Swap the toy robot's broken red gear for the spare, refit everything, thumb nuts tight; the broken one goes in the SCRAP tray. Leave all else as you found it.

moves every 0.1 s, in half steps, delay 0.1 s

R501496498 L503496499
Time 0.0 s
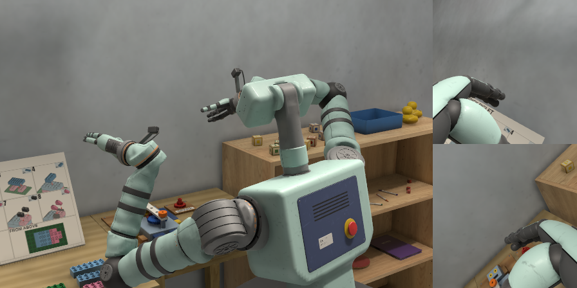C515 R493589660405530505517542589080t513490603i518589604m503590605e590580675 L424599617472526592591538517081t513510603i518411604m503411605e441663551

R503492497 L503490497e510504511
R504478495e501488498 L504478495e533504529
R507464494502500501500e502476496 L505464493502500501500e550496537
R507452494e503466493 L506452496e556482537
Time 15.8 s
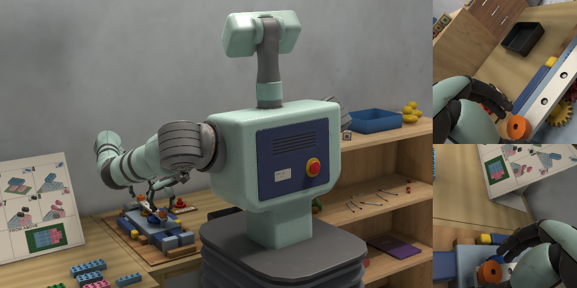C515 R457662648501600500403501524037t513515604i520565605m505565605e544625680 L436663684500600500407500464038t513486604i520436605m505436605e434618609

R503502499t500499500 Lt500488500i500511500m500512500
L501498498t500494500i500506500m500506500
Lt500496499i500499500m500499500
Lt501490497i499501499m500501498
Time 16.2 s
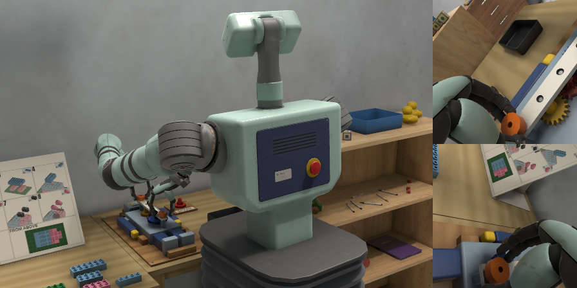C515 R457664648500600500403500524038t513514604i520565605m505565605e544626680 L436664684500600500407500464023t513479605i520443605m505444605e434619609

Lt502482494i499506498m500505497
hold
Lt502481494i499509497m499508497
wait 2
R504496500 L504496500i499509498m500507498
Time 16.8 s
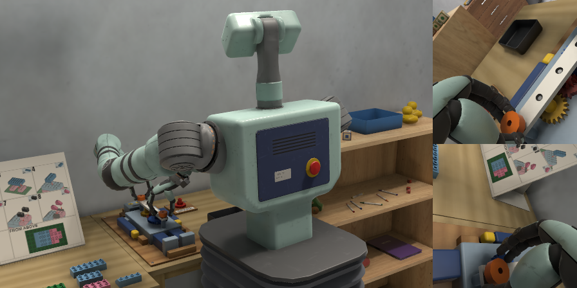C515 R457664648500600500403500524038t513514604i520565605m505565605e544626680 L436664684500600500407500464019t513477604i519444605m505445604e434619609

hold
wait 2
R502498501500506500500t500503500i500498500m500498500 L504496500500480500500
R502496501500512500500i500499500m500499500 L504496500500454500500
R503496499500520500500t501509499i500496500m500496499 L503496497500426500500e481550437
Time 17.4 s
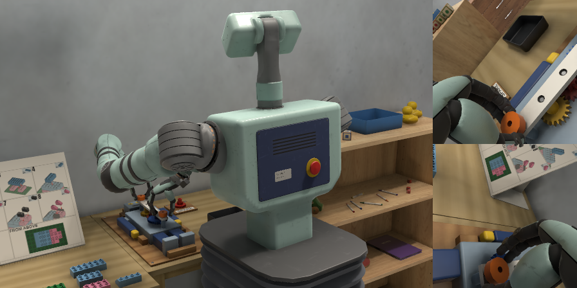C515 R457664648500600500404500529035t513516604i520564605m505564605e544626679 L436664684500600499414499449019t512477604i520444605m505446604e432622604

R503496499500526500500t500501500i500499500m500499500 L503496497502404501500
R504498500502528501500t500507499i500496499m500496499 L504496500502394501500
R505498498502528501500t500497501i500499500m500500501e487506484 L504498500503392499500e503538453
R503498499500528500500 L504498500503392499500
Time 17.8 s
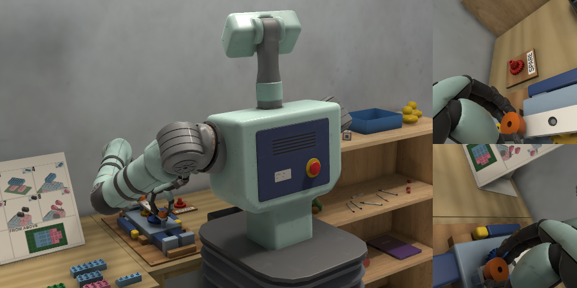C515 R457664648500600500412500548027t513521604i520561605m505561605e541628676 L436664683500600499473499404019t512477604i520444605m505445604e429632590

R502496501500528500500i500501501 L504498500500392500500
R504496502500530500500 L504498502500392500500e547536518
R503498499500530500500 L504496502502392501500
R503498499502528501500 L504496502499392502500
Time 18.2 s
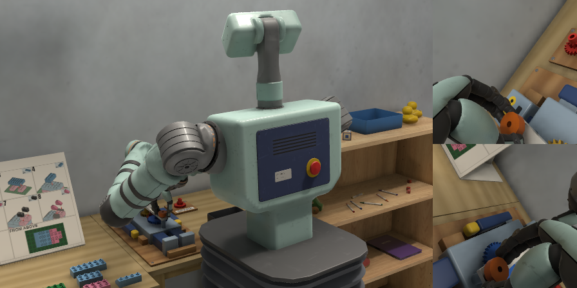C515 R457664648500600500425501566032t513517605i520562606m505562606e538631671 L436664683501600500552500414019t511477604i520444605m505445604e438640592

R502496501502526501500t500504500i500496500m500497500 L504496502499398502500t503486496i499506498m500505498e568506560
R502498501500518500500t500507500i500494500m500491500 L504496500499426502500t501495499i500502499m500502499e535490545
R503498499500510500500i500494500m500494500 L504496500499460502500t500501500i500499500m500499500e512486527
R503498499500502500500t500506500i500494500m500494500 Lt500502500i500499500m500499500
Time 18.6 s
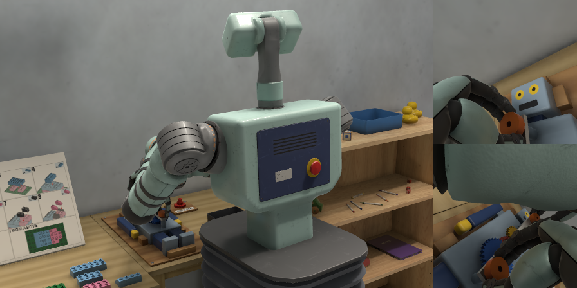C515 R457664648500600500435500576023t513521605i520557606m505557606e536633667 L436664684501600500589499455021t510478604i520444605m505444605e447640601

R503496497500492500500t500504499i500497499m500498499 L503496499499504502500t501502500i500498500m500499500
R503496497500476500500t501512496i499494498m500494497 L503498499499522502500t501502500i500498500m500498500
R503498499500460500500t501519494i499491497m499491496 L503498499499538502500t501503500i500496500m500496500
R503496499500432500500t501520493i499489497m499490496 L501496498500568500500t501504500i500498500
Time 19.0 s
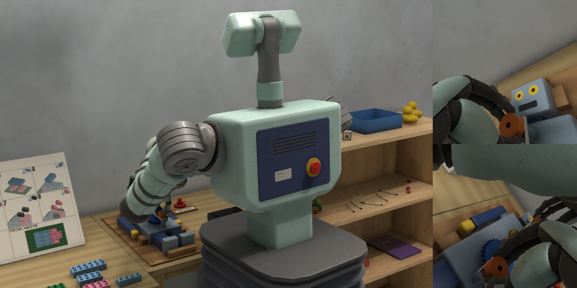C515 R457664648501600500423501564020t513523604i520556605m505555605e539631671 L436664684500600500581500442027t511480604i520441605m505441605e444639598

R501496498499404502500t501520493m500490496 L501496498500594500500t501503500m500498500
R501496498499392502500i498488496 L501496498500606500500i500499500m500499500
R503496499500392500500 L501496498499608497500
R503496499498392499500 L501496498499608497500t501500500
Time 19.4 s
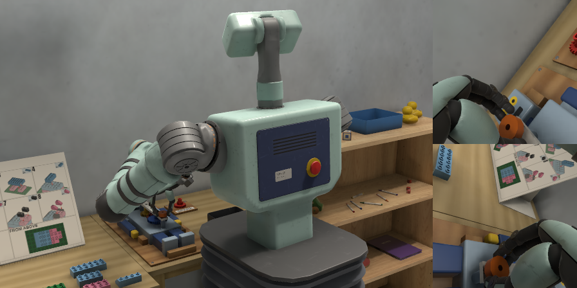C515 R457664648501600501400501493019t513524604i520556605m506555605e546621684 L436664684499600499519499402031t512483604i520439605m505439605e429632589

R503496499498390499500 L499494497501608498500m500499500
R502496501497392501500 L501494498501608498500
R502496501497392501500 L500494500501608498500e510472552
R503496499499390502500 L502494501501608498500
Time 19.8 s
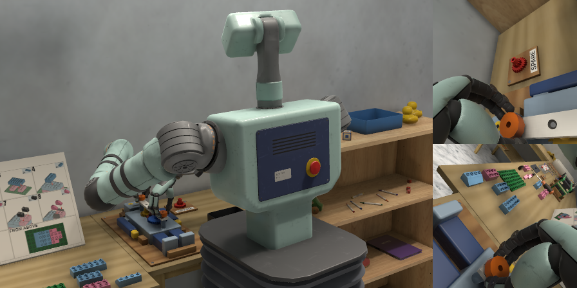C515 R457664648501600501437501423019t513523604i520556605m506555605e540615684 L436664683499600499442499419032t512483604i520439605m505438605e426625594

R503496499499396502500t501515496i499492498m499493498 L504496500501602498500t500498500i500502500m500502500
R503494499500426500500t500505499i500497499m500497499 L504494500501574498500t500492500i500507500m500508500
R503494497500460500500t500499500i500501500m500501500 L505494498500540500500t500498500i500502500m500501500
R503496497t500499500i500501500 Lt501493499i500502500m500502499
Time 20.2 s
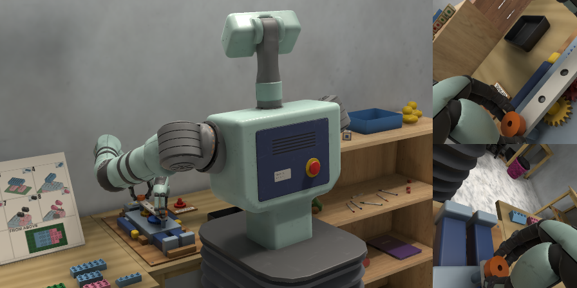C515 R457664648500600499488499401021t513522605i520557605m506556605e529613677 L436664684501600500407501463024t512480604i520443605m505443605e432618607

R503496497502504501500t500499500i500502500m500502500 L505496498499494502500t501487497i499504499m500503498
R503496499500522500500t499499500i500502500m500503500 L503496499500476500500t502486496m500505498
R503496499500540500500t499496500i500504500m500505500 L503496499500460500500t502485496i499505499m500505499
R504498500501570498500t499496500 L504496500499432502500t503484495i499506498m500504499
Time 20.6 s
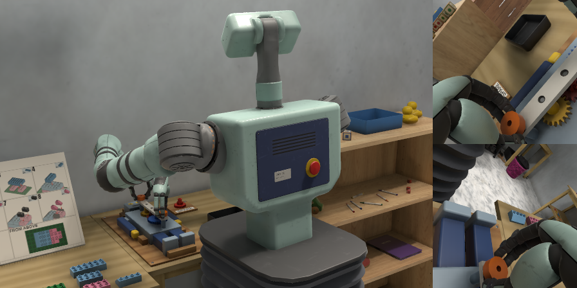C515 R457663648500600500473500404027t513519605i520559605m506559605e533614679 L435664684500600500414500449021t512477604i520443605m505444604e429620603

R504498500500596500500 L504496500499404502500i499507498m500505499
R506498501501606503500t500499500e558502538 L505496498502394501500t502482494i499510497m500507498
R504496500499606502500 L504496500503394499500e495530452
R503496499498608499500e522508509 L506496501503394499500i499509498
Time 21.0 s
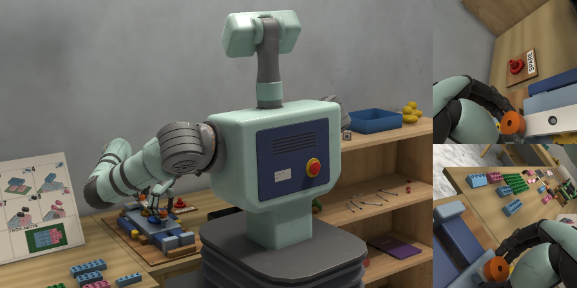C515 R457664648501600501414501449032t513517605i520561605m506561605e544614687 L435664683500600499473499404020t511477604i520444605m505445604e425627589

R503498499500608500500 L506496501500392500500
R502498501501608503500 L504496502500392500500
R502496501501610503500 L504496502502392501500t505481494
R504496502502610501500 L504496502499392502500
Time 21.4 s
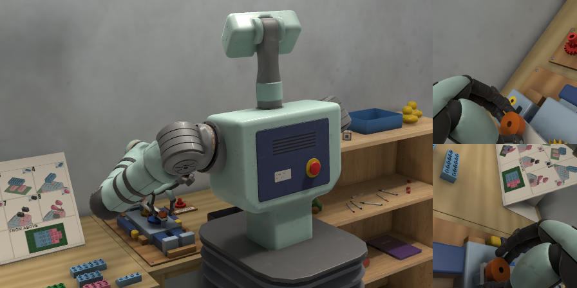C515 R457664647500600499404501528032t513517605i520561605m506562605e543621682 L436664683501600500551500414020t510477604i520445605m506445604e431634591

R501496503502604501500t500504500i500497500m500497500 L504496502499396502500t504485496i499506498m500505498
R501496503503574499500t500506500i500491500m500492500 L504496502499426502500t501495499i500502499m500502499
R503498499503540499500t500506500i500495500 L504496502499460502500t500501500i500499500m500499500
R503498499t500505500i500494500 Lt500501500i500499500m500499500
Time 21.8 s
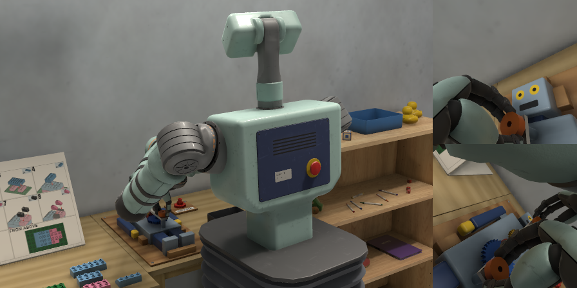C515 R457663648499600499434500575023t513521605i520557606m506557606e535627672 L436664684501600501589500455022t509479604i520444605m506444604e445638600

R504498500501496498500t500501499i500498499m500498499 L504496500497504501500t501501500i500498500m500498500
R505498498501478498500t501508498i499495499m500495498 L504496500497522501500t501501500i500497500m500498500
R503500497501460498500t501516495i498491497m499492496 L503498499497540501500t501503500i500496500m500497500
R503498499500430500500t502520494i498488497m499489496 L501498498500568500500i500498500
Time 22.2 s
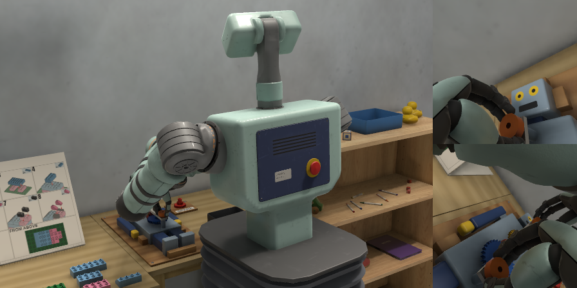C515 R457663648500600500423500564021t513523604i520556606m506557605e537626675 L436664684500600500581500442027t510481604i520441605m506442604e441637598

R504498500500404500500t501519494 L502498496500594500500m500499500
R504498500500394500500 L502496496498606499500t501501500i500499500m500499500
R503498499500390500500t500518494m500489496 L501496498498610499500t502501500m500499500
R504498502500390500500 L501496498501610498500m500498501
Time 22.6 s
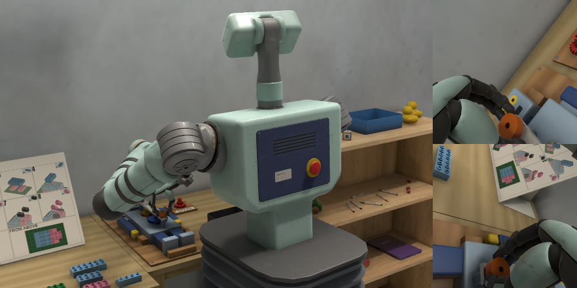C515 R457664648501600500400501493019t514524604i520554605m505556605e545617686 L436664684499600499519499402030t511483604i520439605m506440604e427631589

R502498501500392500500 L499496497501608498500
R501498503498392499500 L498496499501608498500
R501498503498390499500 L500496500501608498500
R500496500497390501500t499518494 L502494501501606498500
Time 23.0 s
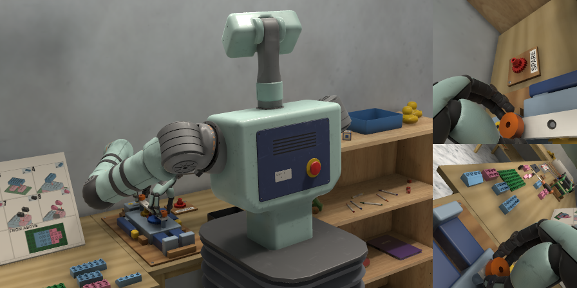C515 R458663648501600501437501422019t515524604i520554606m505556605e540612685 L436664683499600499441499419032t512483604i520439605m506439605e425624594

R500496500497396501500t498514496i499493498m500493498 L502494501501602498500t501498500i500501500m500503500
R501498498497424501500t499505499i500498499m500498499 L504496500500574500500t501492500i500507500m500508500
R503496499500458500500t500499500i500501500m500501500 L505496498500540500500t501498501i500502501m500501500
R503496497502486501500t500499500i500501500m500501500 L503496497500512500500t501493499i500502500m500503499
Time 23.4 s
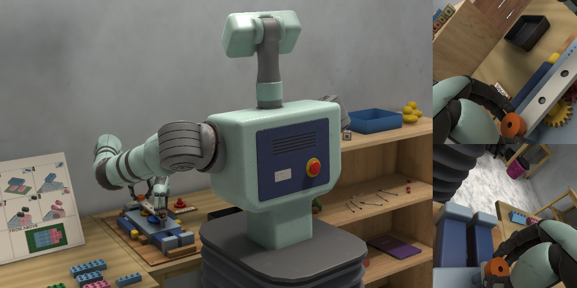C515 R457663648500600500488500401021t515523604i521555606m505557605e529611677 L436664684501600500407501462024t513480604i520443605m506443605e431617607

R503498497500504500500t500498500i500502500m500502500 L503494497499494502500t501486497i499504499m499504498
R503498499500522500500t499498500i500502500m500502500 L503496497499478502500t501481494i499507498m499508497
R503496499500540500500t499496500i500506500m500505500 L504496500500460500500
R503498499500568500500t498496500m500503500 L504496500500432500500t502481494i499509498m500509497
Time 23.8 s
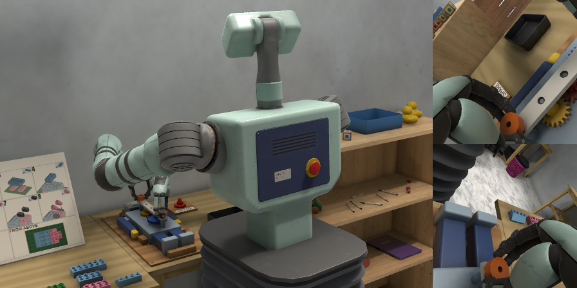C515 R457663648500600500473500404026t515520605i521558606m505559605e532612680 L436664683500600500414500448020t513477604i520444605m505444604e428619603

R504498502500594500500 L504496500499406502500
R506496501500606500500t499499500 L504496500500394500500m500509497
R504496500500608500500e538486529 L503496499503392499500e489524454
R503498497499608502500 L503496499502394501500i499507498
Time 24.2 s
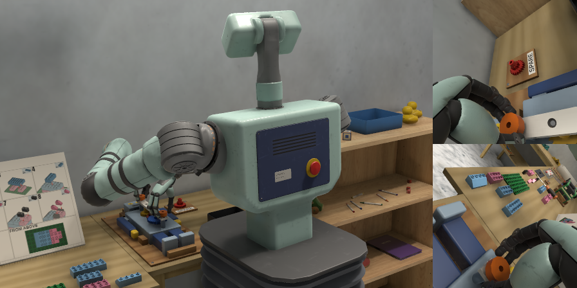C515 R458664648501600501414502449032t513517605i521562606m505561605e543610688 L436664683500600499473499404020t512477604i520445605m505444605e423625589

R503498497499608502500 L503496499500392500500
R500496500499608502500 L503496499500392500500
R499496502502610501500 L502496501500392500500
R500496500502610501500 L502496501499390502500
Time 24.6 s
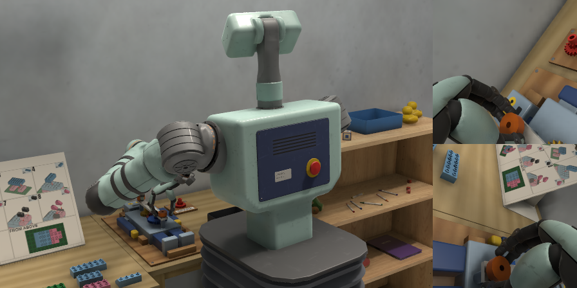C515 R458664648501600499404501528032t513517605i520562606m505561605e541616684 L436664684501600500552499414020t512477604i520445605m505444605e429631592

R500496500502604501500t499503500i499496500m501497500 L503496499499396502500t502486496i499506499m500507498
R502496501504574500500t499506500i499494500m501495500 L503496499499428502500t501495499i500502499m500502499
R502496501504542500500i500494500 L503496499498460504500t500501500i500499500m500499500
R503498499503518499500t500505500i500494500m500495500 L503498499497482501500t500501500m500499500
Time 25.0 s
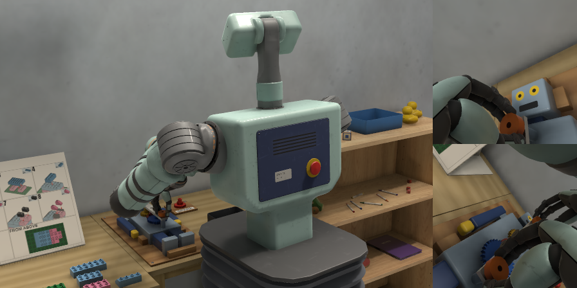C515 R457663648500600500434500575024t512521605i520557606m506557605e533621675 L436664684500600501589500455022t512478604i520444605m505443605e441635601

Rt501500500i500498500m500494500 Lt501501500i500498500m500498500
Rt501507498i499496498m499496498 Lt501502500i500497500m500498500
R503498499500500500500t501514496i499492498m499493497 L503496497499500502500t501504500i500496500m500496500
Rt502521493i499489496m499491495 Lm500497500
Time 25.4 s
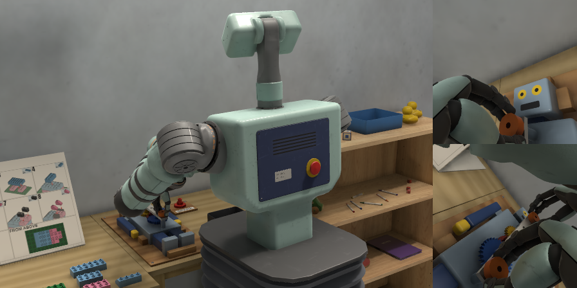C515 R457663648500600500436500577021t513522604i520556605m505556605e533622674 L436664684500600500590500457027t512480604i520441605m505441605e442635601

hold
Rm500490496 Li500499500
Ri498490497 Li500499500
L501496498
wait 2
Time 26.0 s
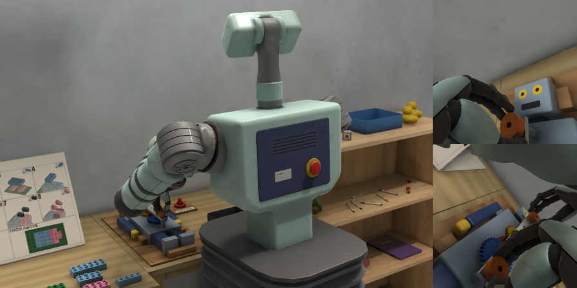C515 R457663648500600500436500577019t513523604i520555605m506556605e533622674 L436663683500600500590500457032t512483604i520439605m505439605e442636601

hold
R503496499500478500500 L503496499500520500500
R503496499500454500500 L503496499500546500500
R503498499500426500500 L503498499500574500500
R503498499500402500500 L501498498500596500500
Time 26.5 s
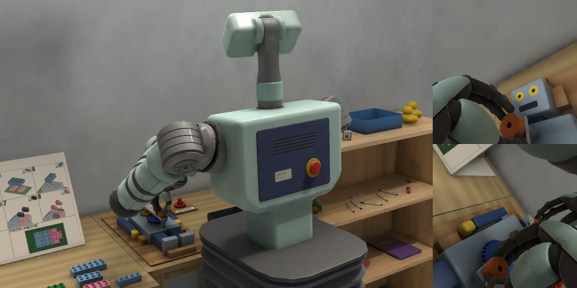C515 R457663648500600500419500559019t514523604i520555605m506556605e538619680 L436663684500600500578500437032t512483604i520439605m505439605e434633596

R503498499500392500500 L501496498500606500500
R503498497498390499500 L503496499499610497500
R504498500498388499500 L501496498499610497500
R502498501498390499500 L501494498501608498500
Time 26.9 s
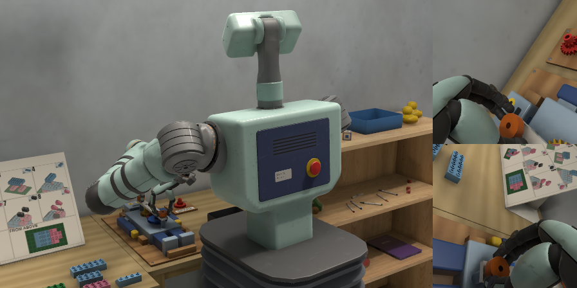C515 R458664648502600501402502482019t513524604i520555605m506556605e544610689 L436664683499600498509499400032t512483604i520439605m505439605e423625589

R502498501497392501500 L501494498501608498500
R502496501497392501500 L502494501501608498500
R502496501497390501500t499519494 L503494503501608498500
R501496498497394501500t499514496i499492498m499493498 L504494502501602498500t500497500i500502500m500502500
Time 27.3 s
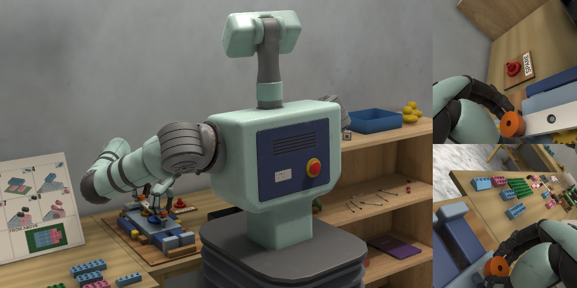C515 R457663648501600501446501416019t514524604i520555605m506556605e536610684 L435664683499600499433499425032t512483604i520439605m505439605e425619598

R501496498497424501500t500505499i499497499m500497499 L504496500501572498500t500492500i500508500m500508500
R503496497500460500500t500499500i500501500m500501500 L505496498501540498500t500498500i500502500m500501500
Rt500499500i500501500m500501500 L505494498500514500500t501492498i500503499m500503499
R503498497500504500500t500499500i500502500m500502500 L503494497499494502500t501486496i499505498m500505498
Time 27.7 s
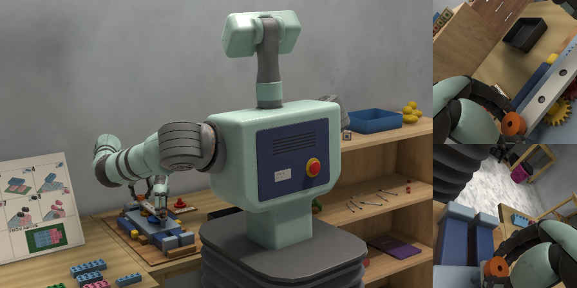C515 R457663648500600500490500400022t514522604i520556605m505556605e528609677 L436664684501600500407501463025t513480604i520442605m505442605e430615607

R503498499500522500500t500498500i500503500m500503500 L503494497501478503500t502480494i499509498m499509497
R503496499500540500500t500497500i500504500m500504500 L503496499502460501500t502482495
R504496500502568501500 L503496499500432500500t503482494i499509498
R504498500502594501500i500502500 L503496499499406502500t503485495i499508498m500505498
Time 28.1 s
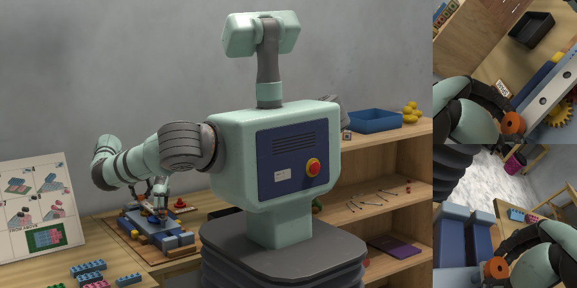C515 R457663648500600500467500405028t514519604i520560605m505560605e535610683 L435664684500600500418500442020t512476604i520443605m505445604e425619599

R504498500500604500500t499498500m500501500 L505496498500398500500t503487496i499507498
R504496500499604502500i500501500 L505496498501398498500t503484495i498509497m500505498e488518458
R503496497499604502500 L504496500501398498500t504482495m500507498
R503498497497604501500 L504496500500398500500t504481494
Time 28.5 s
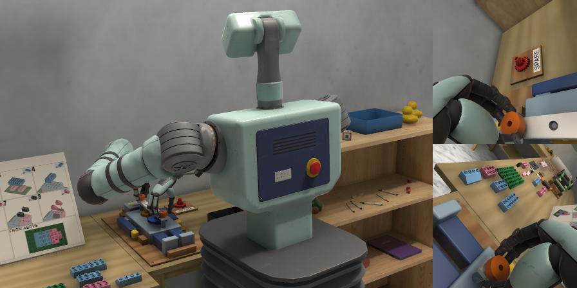C515 R458664648501600501411502455031t513517604i520561605m505561605e542605690 L436664683500600499481499402019t511476604i520444605m505445604e421623588

R502496501499606502500 L504496500500396500500i499509498m500506498
R499496502501610503500 L504496502499392502500
R500496500501610503500 L504496502499392502500
R502496501502608501500t499502500i500498500m500498500 L504496502499394502500t504484495i499508498
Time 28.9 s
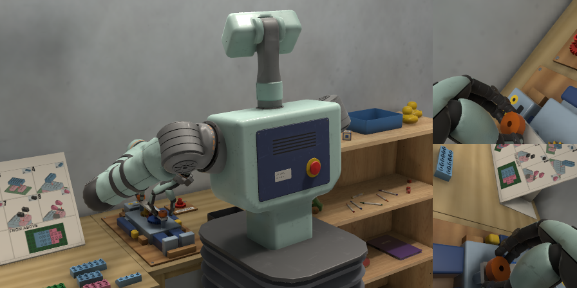C515 R457664648500600499406501534032t513517604i520561605m505561605e538612684 L436663683501600500557499418019t511476604i520444605m505445604e429629594

R502496501503582499500t499507500i500493500m500493500 L504496502499420502500t502493498i499503499m500502499
R502496501503548499500t500502500i499498500m500499500 L502496501498454504500t500501500i500499500m500499500
Rt501508498i499496499m500497499
R503498499502500501500t501513496i499495498m500495497 L504496500497500501500t501501500i500498500m500498500
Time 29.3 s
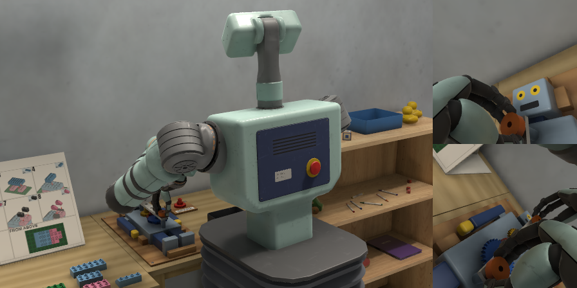C515 R457663648500600499434500576024t513521604i520558605m506558605e531616677 L436663684500600501589500455022t509478604i520444605m505444605e438632601

R503498499500482500500t502520494i499490498m499490497 L503496499497518501500t501501500i500497500m500497500
R502498501500464500500i499491498 L503498499498534499500t501503500i500496500m500496500
R502498501500436500500t501517495 L503498499500562500500t501503500i500497500
R502498501501408498500e544470549 L503498499500590500500i500499500
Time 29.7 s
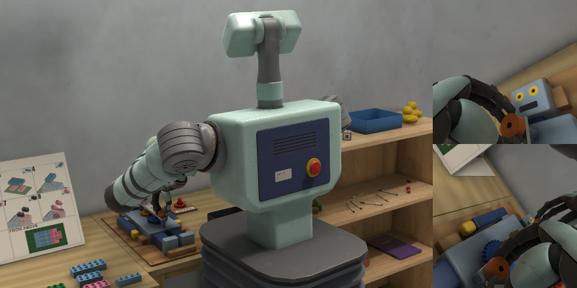C515 R457663648500600500421500561019t514524604i520556605m505556605e536614681 L436663684500600500579500438027t510480604i520440605m505441605e432630596

R503498499500394500500t500517494 L501498498498604499500t501502500
R503498499500390500500 L499496497498608499500t501501500i500499500m500499500
R503498499498392499500 L499496497501604498500t501501500
R502498501498398499500 L501496498501600498500t501501500
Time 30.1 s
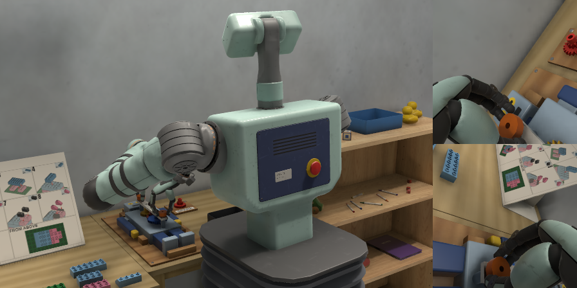C515 R458663648501600501401501487019t514525604i520556605m504556605e542605689 L436663684499600499513499401030t511482604i520439605m505439605e421623589

R501498503499398502500 L499496497501600498500m501499500
R499498502499394502500 L498496499501604498500
R500498500497390501500 L502496501501608498500
R501498498496390500500t498516495 L502496501501608498500
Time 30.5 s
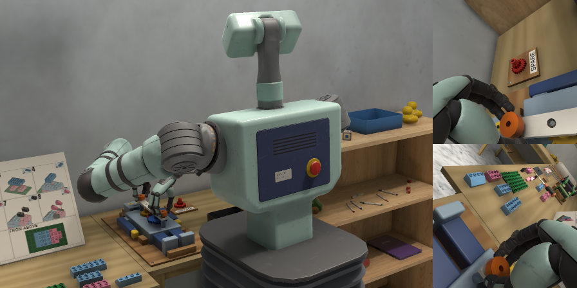C515 R458663648501600502439502421019t514524604i520556605m504556605e537607686 L436663683499600499440499420032t512483604i520438605m505438605e423619596

R500496496497412501500t499508498i500496499m500496499 L504496500501586498500t501495500i500505500m500505500
R500496496500446500500t500499500i500501500m500500501 L505494498500552500500t501490500i500510500m500511500
R502496496500476500500m500501500 L503494497499522502500t501495500i499502500m500502500
R504498495500496500500t500499500i500502500m500502500 L503494497499502502500t501490498i499502499m500502499
